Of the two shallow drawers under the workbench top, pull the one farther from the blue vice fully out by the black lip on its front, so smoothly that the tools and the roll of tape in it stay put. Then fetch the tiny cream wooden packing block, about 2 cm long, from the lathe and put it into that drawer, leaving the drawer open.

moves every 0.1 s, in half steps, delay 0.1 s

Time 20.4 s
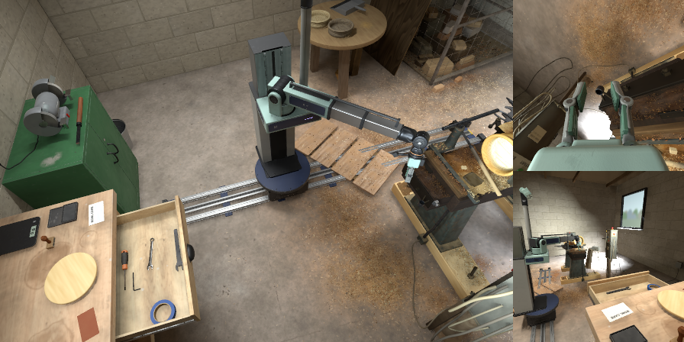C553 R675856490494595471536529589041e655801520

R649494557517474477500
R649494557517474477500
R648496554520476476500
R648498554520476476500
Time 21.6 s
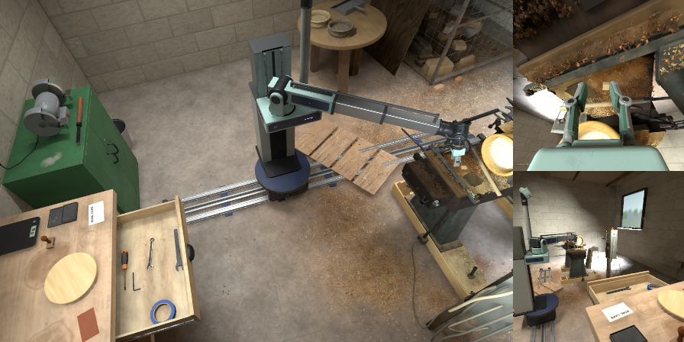C553 R744858514527596497510500600038e703802525

R571518520
R548512513
R527506508
hold
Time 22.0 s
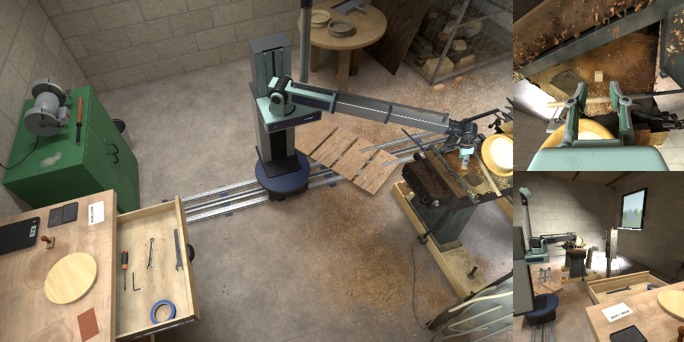C553 R755861517527596497510500600038e716805528

hold
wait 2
R502506498
R507514497500502500500
R513530497500504500500
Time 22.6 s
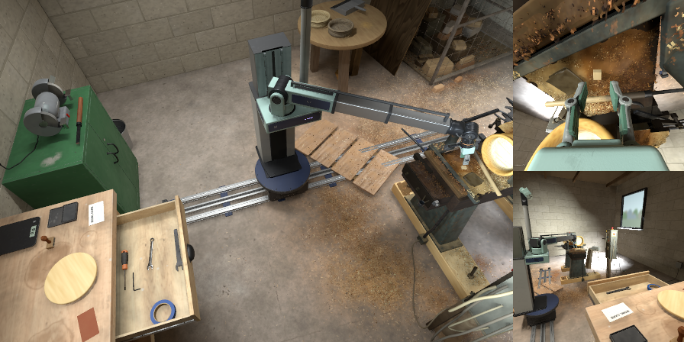C553 R756861518527596497510500600038e717805528

R519544496500506500500
R521554497500506500500
R521558497
R517552496
